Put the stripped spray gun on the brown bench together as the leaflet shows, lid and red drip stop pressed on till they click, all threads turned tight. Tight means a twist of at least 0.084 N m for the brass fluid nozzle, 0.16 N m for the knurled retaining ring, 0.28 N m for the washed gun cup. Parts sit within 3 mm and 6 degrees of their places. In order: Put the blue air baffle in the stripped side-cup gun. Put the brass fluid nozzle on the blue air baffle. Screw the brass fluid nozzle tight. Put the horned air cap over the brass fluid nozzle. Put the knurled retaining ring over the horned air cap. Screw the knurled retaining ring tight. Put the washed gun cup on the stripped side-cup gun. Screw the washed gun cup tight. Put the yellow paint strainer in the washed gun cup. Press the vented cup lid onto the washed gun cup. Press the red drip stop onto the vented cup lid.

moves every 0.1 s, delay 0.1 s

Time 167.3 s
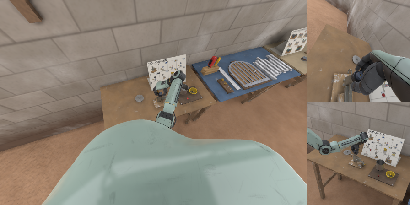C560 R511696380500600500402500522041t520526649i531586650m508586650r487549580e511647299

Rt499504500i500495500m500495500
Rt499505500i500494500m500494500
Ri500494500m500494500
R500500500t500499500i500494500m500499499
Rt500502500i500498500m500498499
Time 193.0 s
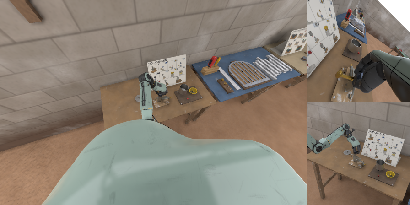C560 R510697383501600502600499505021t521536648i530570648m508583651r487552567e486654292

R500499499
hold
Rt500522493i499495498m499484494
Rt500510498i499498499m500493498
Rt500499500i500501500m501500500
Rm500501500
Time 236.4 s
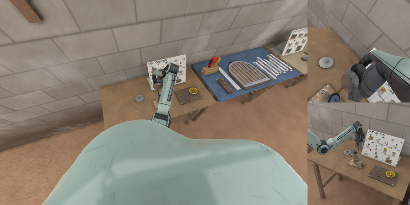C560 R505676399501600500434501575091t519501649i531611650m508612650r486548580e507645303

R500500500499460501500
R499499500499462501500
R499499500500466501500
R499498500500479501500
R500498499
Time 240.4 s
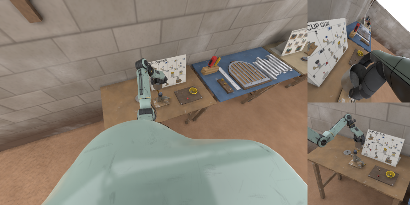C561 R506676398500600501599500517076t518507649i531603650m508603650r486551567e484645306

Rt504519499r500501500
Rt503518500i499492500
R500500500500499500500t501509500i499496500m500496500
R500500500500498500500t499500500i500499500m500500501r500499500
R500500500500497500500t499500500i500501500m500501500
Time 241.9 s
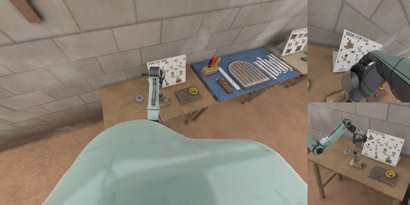C560 R505676399501600499525501597091t519501649i531611650m508611650r487548578e494654291

R500500500500463501500r500500502
R500500501500463501500
R500500500500463501500
R500500500500462501500
R500500500500461501500
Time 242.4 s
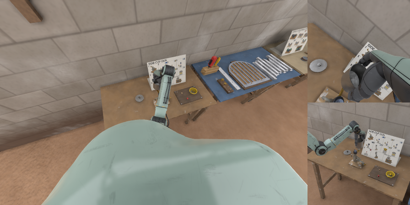C560 R505677399501600500455501589091t519501649i531611650m508611650r487548580e503650296

R500499500500460501500
R500499500499460501500
R499500500499460501500
R500500500499462501500
R500499500499464501500
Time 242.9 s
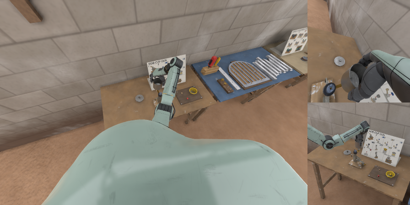C560 R505677398501600500406501533091t519501649i531611650m508611650r487548580e510636313

R499498500500476501500
R499498500500491501500
R500499499
hold
Rt500501500m500499500
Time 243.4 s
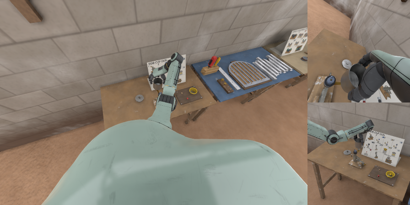C560 R505676399499600500401499512091t519501649i531611650m508611650r487548580e512629319

Rt500505500i500497500m500495500
hold
Rt500505500i500497500m500495500
Rt500505500i500497500m500495500
Rt500499500i500496500m500495500
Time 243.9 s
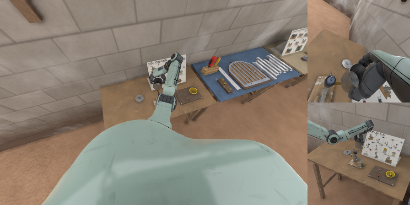C560 R505676399500600500401500512081t519505649i531607650m508605650r487548580e512630318

Rt500499500m501500500
Ri500496500
Ri500496500m500501500
Ri500496500
Rt501508501i499498500m500497500r500500499
Rt501517500i499495500m500492499r500500497
R500500500500501500500t501524499i499490499m500489498r500500496
R500500500500513500500
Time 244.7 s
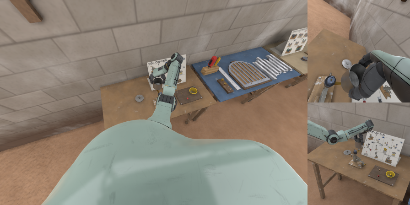C560 R505676399500600500401500516077t519507649i531603650m508603650r487548576e511630318

R500500500500527500500t501523499i499488500m500489499r500500497
R500500500500535500500r500500497
R500500500500539500500r500500497
R500501500500540500500r500501497
R500501500500539499500i499489499r500501497
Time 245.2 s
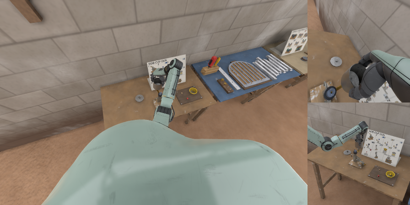C560 R505676399499600499435500576076t519507649i531602650m509603650r487549572e507645303

R500500500500539499500
R499500500500538499500r500501497
R500500500500537499500
R500500500500536499500
R499500500500535499500t503523499r500502499
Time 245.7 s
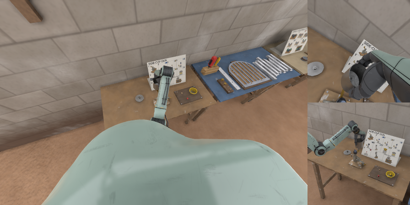C560 R505676399500600500495500600076t518507649i531602650m509603650r486550569e498654291

R499500500500528499500
R500500500500515500500
Rt507523499m499488498
hold
Rt509523499
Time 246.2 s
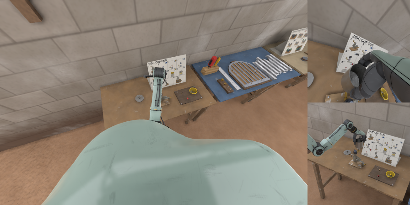C560 R505676398499600500520500598076t516507649i532602650m509603650r486552568e495655290

R500500500500504499500
R500500500500511499500
R500500500500517500500
R500500500500518500500
R500500500500518500500
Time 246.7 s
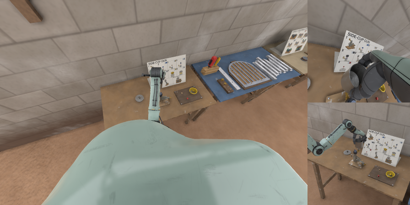C560 R505677398500600500539500592076t517507649i532602650m508603650r486552568e492655290

R500500500500519500500t509523499i497490500
R500500500500519500500
R499500500500518500500t512523499i497489500m499490499
R497500501500518500500
R497500501499519499500t515523499
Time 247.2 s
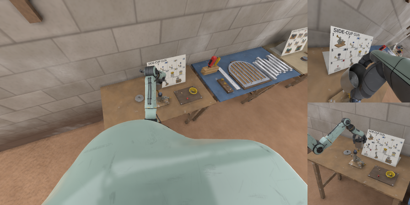C560 R506677398500600500567500575075t513508648i532602650m508601650r486552568e489653293

R497500502499519500500
R497499503500519500500t518523499i497487499
R496499503500517500500
R497500502500512500500
R499500501500508500500
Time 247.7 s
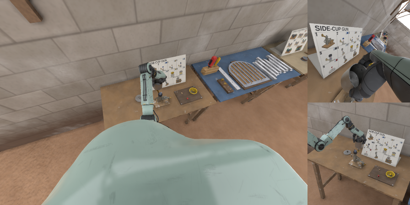C561 R506677398500600500585500553076t517507649i531602650m508602650r486552568e486650298

R499500500500508500500
R500500500500499500500
hold
hold
hold
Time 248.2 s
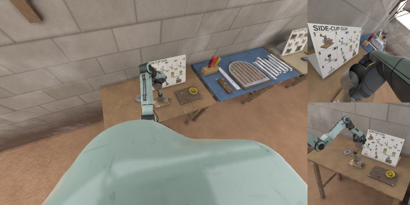C560 R506677398500600500584500554076t520507649i530602650m508601650r486552568e486651298

hold
R500500500500500500500
hold
Rt508523498i498488499
R499500501
R500500500500500500500
hold
Rt506523499
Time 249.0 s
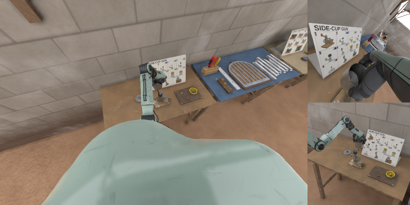C560 R506677398500600500583500556076t522507649i530603650m507601650r486552568e487651297

hold
Rt504520499i499490500m500492499
Rt502508500i499496500m500497499
Rt500499500i500501500m500501500
hold
Ri500501500
Rt501500500i500501500m500501500
Rt501498500i500502500m500502500
Rt501495500i500506500m500508500r500499502
Rt499491500i500509500m500510500r500498506
Rt498494500i500507500r500499506
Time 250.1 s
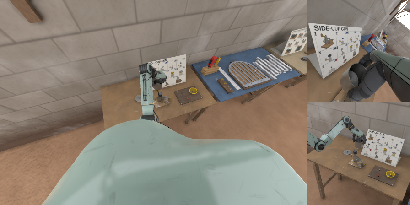C560 R506677398500600500584500555095t521498649i531612650m508612650r487550572e486651297

Rt498499500r500499507
Rm501501500r500499506
Rr500498505
hold
hold
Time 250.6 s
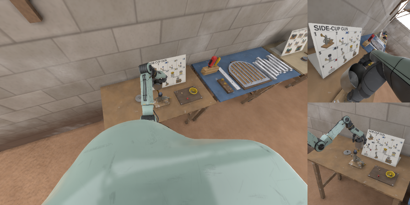C560 R506677398500600500584500555096t520498649i531614650m508613650r487548579e486651297

R499492501500503500500
R498482501
R499474501
R500470500
R500472500
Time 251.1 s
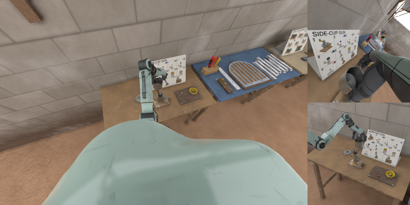C560 R506666398500600500585500553096t520498649i531614650m509613650r487548579e486648301

R500477500
R500487500
R500496500
hold
hold
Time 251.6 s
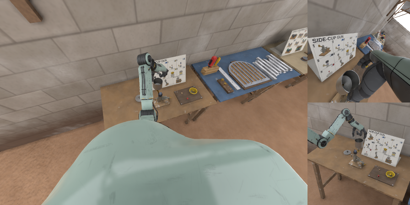C560 R505660398500600500585500553096t520498649i531614650m509613650r487548579e486646304

hold
Rt500499500i499502500m499493499
Rt499495500i495506500m498468490
Rt500492500i493507500m498450469
Rt500491499i492506500m500451453
Rt500494499i493505499m502472453
Rt500497499i496503499
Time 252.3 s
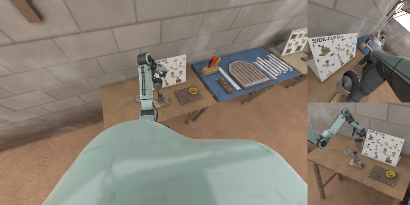C560 R505660398500600500585500553082t519489648i522623649m507557610r487548579e486646304

hold
Rm500500496
hold
B500500498
B501500493
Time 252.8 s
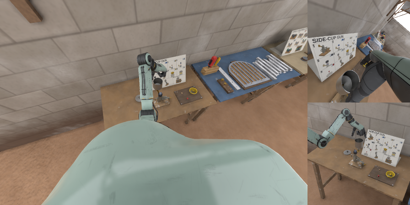C560 R505660398500600500585500553083t520487647i520625648m508553590r487548579e486646304

B502500487
B503500481
B503500475
R501500500 B504500469
B505500465
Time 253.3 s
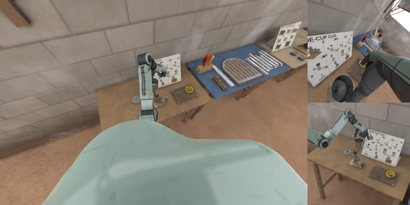C560 R506660398500600500585500553083t520487647i520625648m508553590r487548579e486646304

R501500500 B506500460
B506500455
B507500451
R501500500 B507500448
B508500444
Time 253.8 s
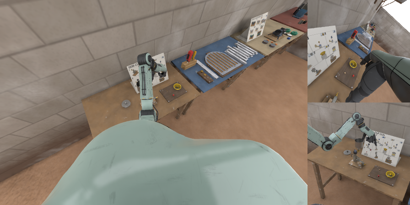C560 R506660398500600500585500553083t520487647i520625648m508553590r487548579e486646304

B508500440
B509499437
B509499436
B509499435
B509499433
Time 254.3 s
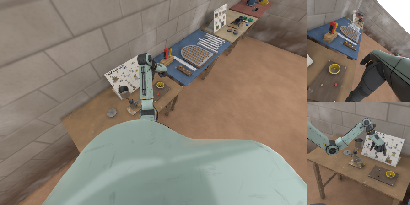C561 R506660398500600500585500553083t520487647i520625648m508553590r487548579e486646304

B510499432
B510499433
B509499433
B509499433
B509499435
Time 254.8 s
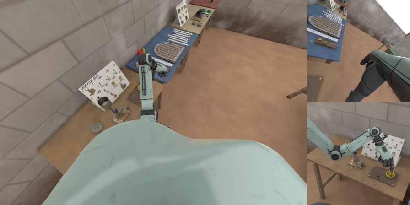C561 R506660398500600500585500553083t520487647i520625648m508553590r487548579e486646304

B509499437
B509499439
B508499442
B507499445
B507499448
